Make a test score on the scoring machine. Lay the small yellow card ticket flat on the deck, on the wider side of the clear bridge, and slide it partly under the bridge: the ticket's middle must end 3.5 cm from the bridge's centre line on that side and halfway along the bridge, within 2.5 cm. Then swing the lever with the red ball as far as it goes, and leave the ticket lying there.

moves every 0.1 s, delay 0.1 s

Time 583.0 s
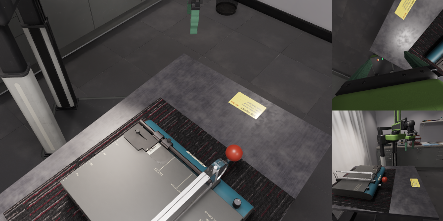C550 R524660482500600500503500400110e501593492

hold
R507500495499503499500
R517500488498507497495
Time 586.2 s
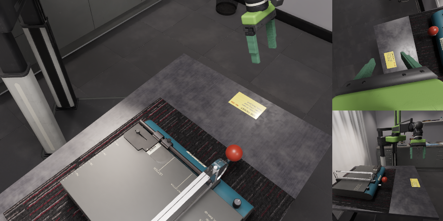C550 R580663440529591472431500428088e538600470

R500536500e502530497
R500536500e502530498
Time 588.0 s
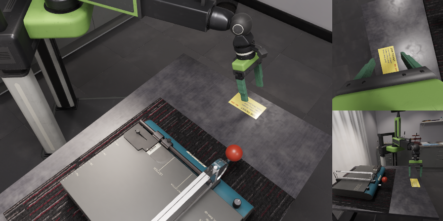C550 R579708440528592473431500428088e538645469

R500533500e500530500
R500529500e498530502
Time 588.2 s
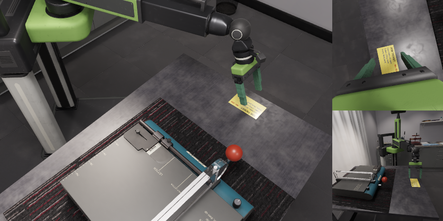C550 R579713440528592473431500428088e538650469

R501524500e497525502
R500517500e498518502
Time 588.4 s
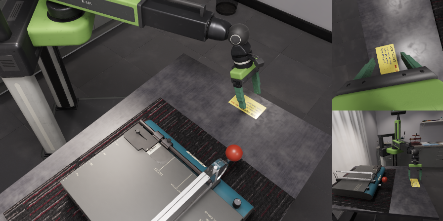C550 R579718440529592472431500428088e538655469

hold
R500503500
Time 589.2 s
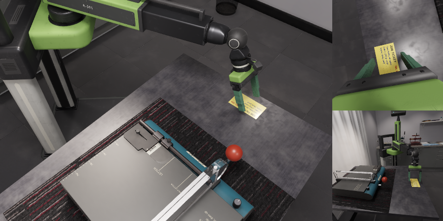C550 R580721440529591472431500428088e537660470

R503507502506500506500
R504511502509500510500
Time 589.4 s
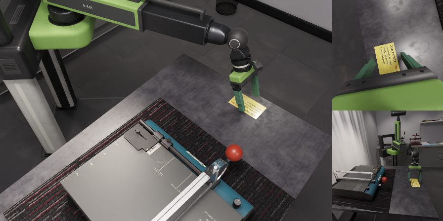C550 R580721440528592473431500428088e538660469

R504512502511499512500
R503511501512499513500
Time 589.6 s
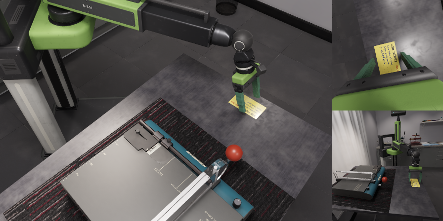C550 R580723440523595478431500428088e541660467

R502509501512500512500
R501506500509500510500
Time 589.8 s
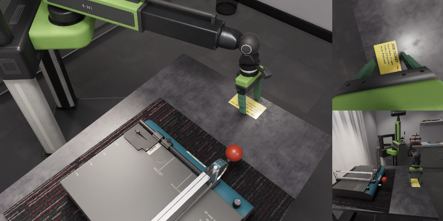C550 R581725440516598485432500427088e547660463

R500504501507500507500
hold
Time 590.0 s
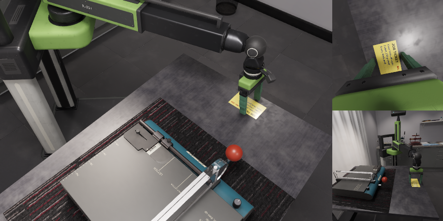C550 R581726440511599490431500427088e551660459

hold
R500500500
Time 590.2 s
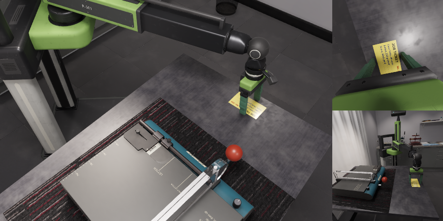C550 R581726441509599492432500427088e553660458

hold
hold
R500500500501500502500
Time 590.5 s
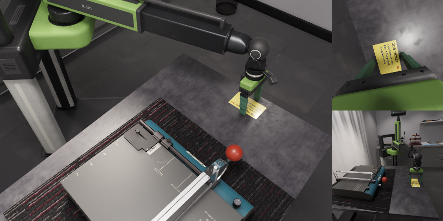C550 R581726441508599492432500427088e553660457

R500501500503500503500
hold
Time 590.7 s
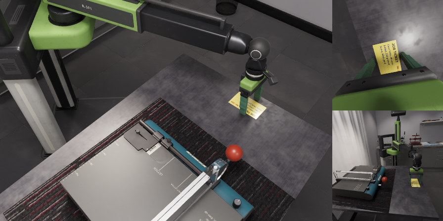C550 R581726440507599493432500427088e554660457

hold
hold
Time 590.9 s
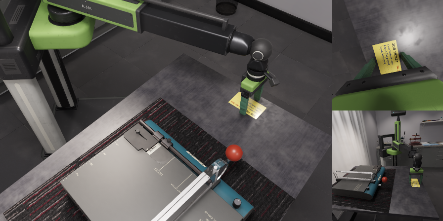C550 R581726440506600495432500427088e555660456

hold
hold
R500501500
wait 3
R500501500498500498500
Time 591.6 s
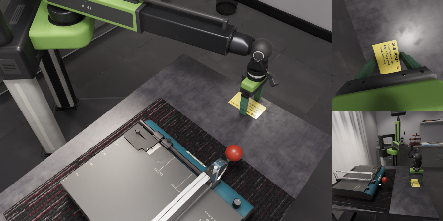C550 R581726440506600495432500427088e555660456

R500500500496500496488
R500500500496500496500
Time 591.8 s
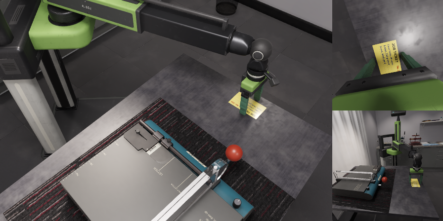C550 R581726441507600494432500427088e555660456

hold
hold
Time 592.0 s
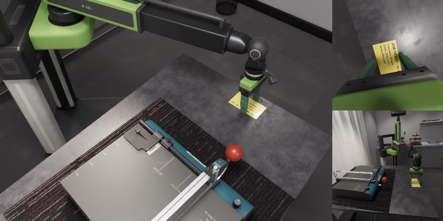C550 R581726441509599492432500427076e553660457

hold
hold
R502501502500496500500
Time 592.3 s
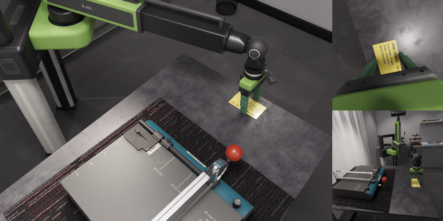C550 R581726441509599491432500427076e553660458

R503501505500491500500
R504501509500485499500
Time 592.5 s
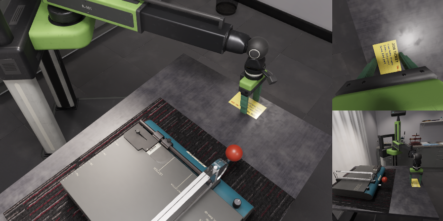C550 R581726441509599492433500426076e553660458

R505501512500480499500
R506501514500477499500
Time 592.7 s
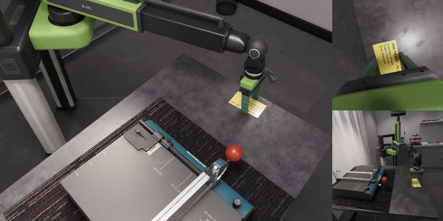C550 R581726442510599492439500420076e553660459

R506501516500475500500
R506501516500474500500
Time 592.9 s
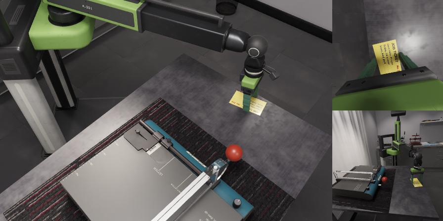C550 R582726445511599494451500413076e552660460

R506501517500474500500
R506501516500475499500
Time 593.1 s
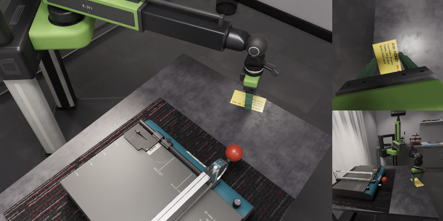C550 R583726447512599495464500407076e553660461

R506501516500475499500
R505501515500475499500
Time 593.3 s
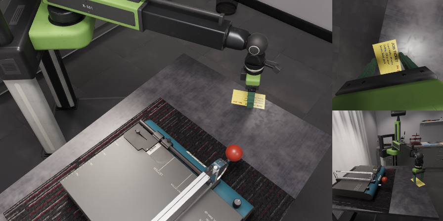C550 R584726450513599497477500403076e553660463

R505501514500475500500
R504501511500475500500
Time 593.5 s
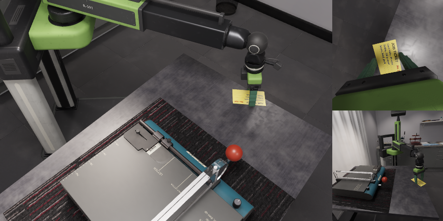C550 R585726453513599499491500400076e553660464

R503501508500475500500
R502501505500475500500
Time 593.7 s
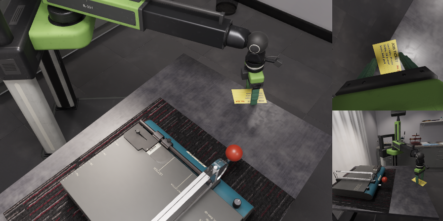C550 R585726454513599501506500400076e554660464

R501501503500475500500
R501501502500475500500
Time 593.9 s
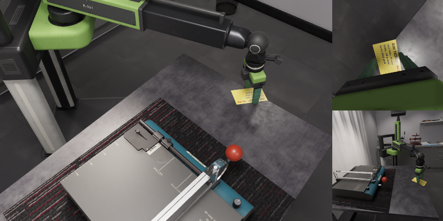C550 R585726455513599503520500402076e554660464

R501501502500475500500
R501501502500475500500
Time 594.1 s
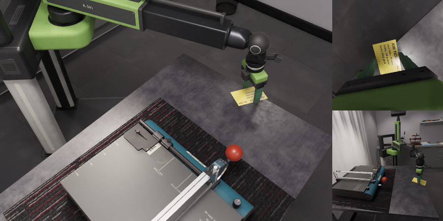C550 R585726456512599504533500406076e554660464

R500501502500475500500
R500501502500475499500
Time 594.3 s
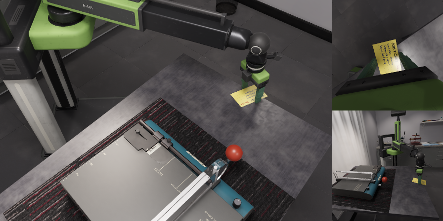C550 R585726456511599506546500411076e555660463

R500501501500475499500
R500501501500478500500
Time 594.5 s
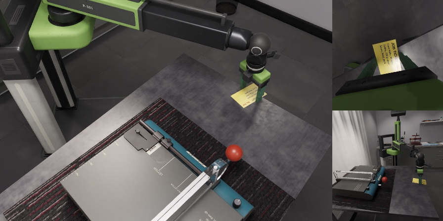C550 R585726457511599508558500419076e555660462

R500501501500482500500
R501501501500488500500
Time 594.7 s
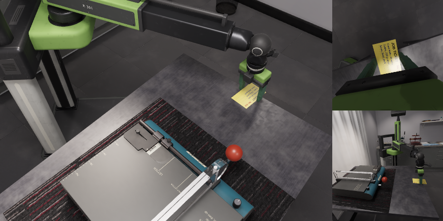C550 R584726457510599509568500427076e556660462

hold
hold
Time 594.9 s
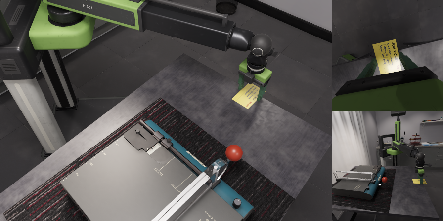C550 R584726457509599509573500432076e556660461

hold
hold
R501499499504500497513
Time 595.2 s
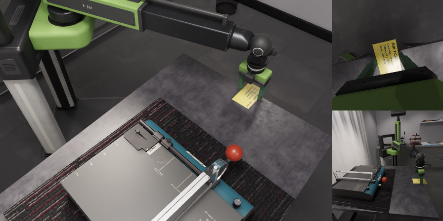C550 R584726457509599510574500433076e556660461

R501497499508500493500
R503493500512500489500
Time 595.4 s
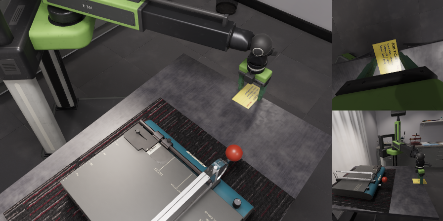C550 R584726457509599510574500433084e556660461

R503487502515501486500
R505482506517501484500
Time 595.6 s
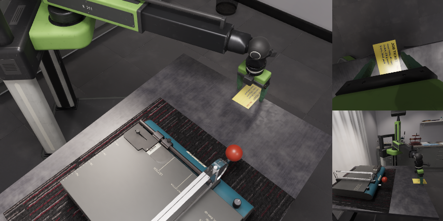C550 R585726457514598516574500433089e553660458

R508478509518501484500
R511474514519500484500
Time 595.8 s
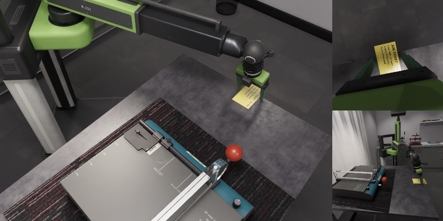C550 R585723458523594524574500432089e548660453

R514471517518500484500
R515471518516500485500
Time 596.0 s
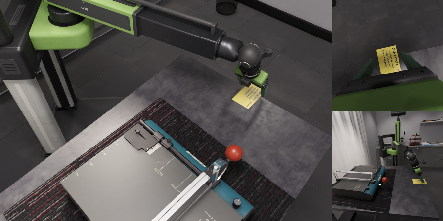C550 R587720460531589534574500432089e544660450

R514475516514500488500
R509483511509500492500
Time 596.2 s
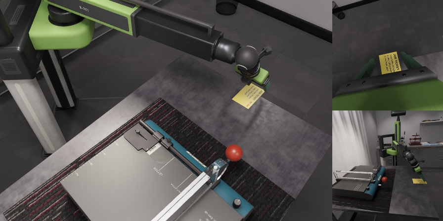C550 R589715463539582542574500432089e542660448

hold
R502496502502500498500
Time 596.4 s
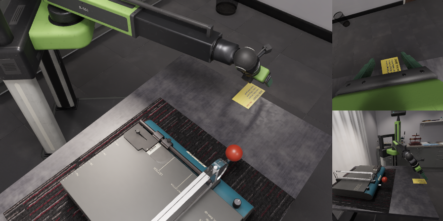C550 R591712465543577547574500432089e541660447

hold
hold
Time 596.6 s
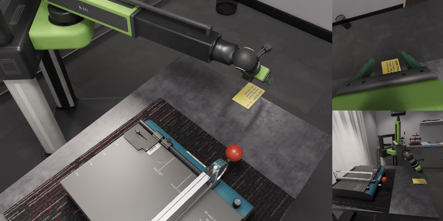C550 R592711465544576548574500432089e541660447

R500500500
R500502500e500503500
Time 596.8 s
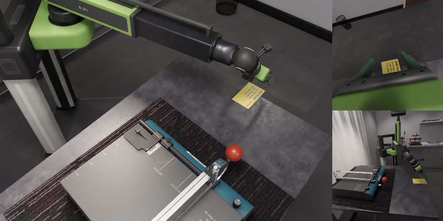C550 R592710465544576548574500432089e541660446

R500509500e500509500
R500518500e500518500
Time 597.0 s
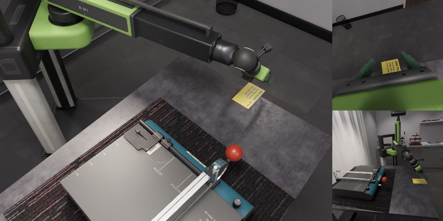C550 R592711465544576548574500432089e541660446

R500527500e501525501
R500533500e502528502
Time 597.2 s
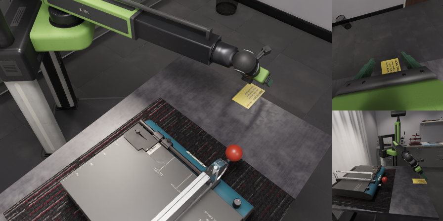C550 R592714465544576548574500432089e541662446

R500534500e502530502
R500530500e500530500
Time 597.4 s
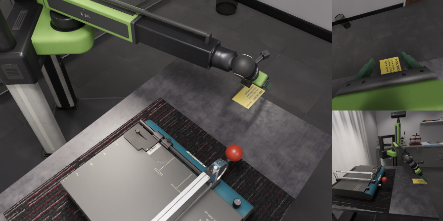C550 R592719465544576548574500432089e541667447

R500522500e499524499
hold
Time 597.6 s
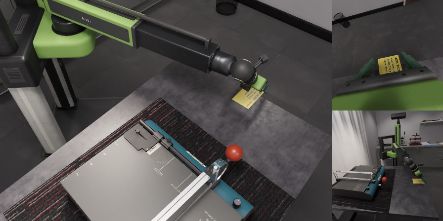C550 R592724465544576548574500432089e541672447

hold
hold
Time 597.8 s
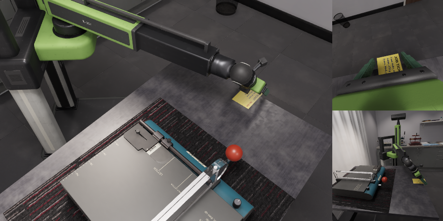C550 R592726465544575548574500432089e541675446

hold
R500500500500500500497
hold
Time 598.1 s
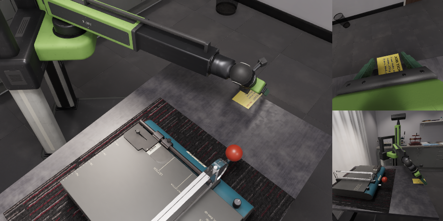C550 R592726465544575548574500432089e541675446

R500500500500500500497
hold
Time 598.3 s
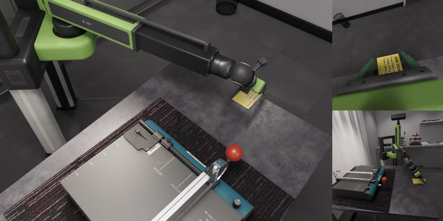C550 R592726465544575548574500432086e541675446

R500500500500500500497
hold
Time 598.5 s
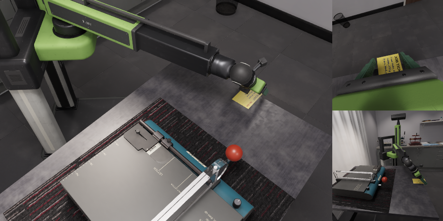C550 R592726465544575548574500432083e541675446

R500500500500500500497
hold
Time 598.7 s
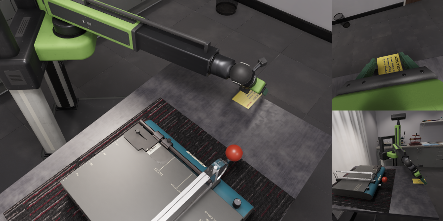C550 R592726465544576548574500432080e541675446

R500500500500500500497
hold
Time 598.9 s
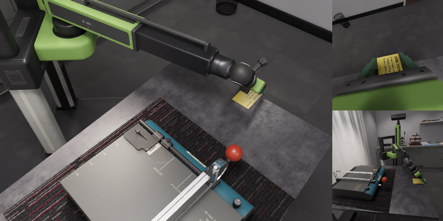C550 R592726465544576548574500432077e541675446

hold
R500498500
R500493500e500493500
R500484500e500485500
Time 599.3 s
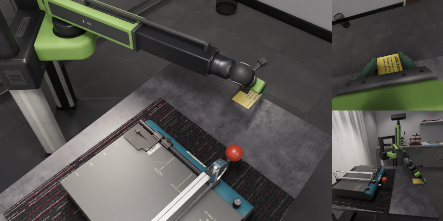C550 R592726465544576548574500432076e541675446

R500475500e500477499
R500467500e499472498
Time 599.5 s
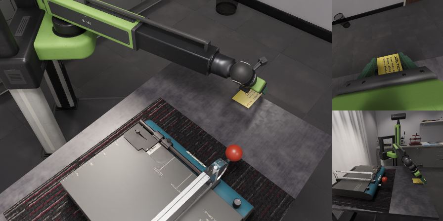C550 R592724465544575548574500432076e541673446

R500463500e498470497
R500464500e499470498
